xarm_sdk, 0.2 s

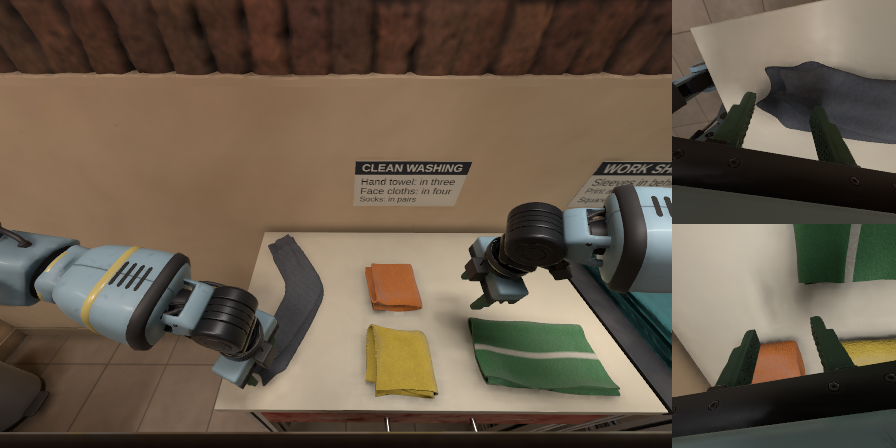R 430 -286 938, 17 0 -99, -99 0 -17, 55. L 316 148 858, 5 -2 -100, 92 -40 6, 58. Base. Head 0 44. Camera 138 0 1411, 72 0 -69, 0 -100 0
right.set_servo_cartesian([430.0, -286.4, 938.2, -170.2, -0.1, -90.1])
right.set_gripper_position(421)
left.set_servo_cartesian([315.6, 147.8, 857.7, 176.8, 0.1, 66.6])
left.set_gripper_position(447)
base.move(0.0, 0.0, 0.0)
head.move(0.0, 43.9)

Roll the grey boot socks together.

right.set_servo_cartesian([430.0, -286.4, 938.5, -170.2, -0.1, -90.1])
left.set_servo_cartesian([316.3, 146.4, 834.5, 176.7, 0.1, 67.1])
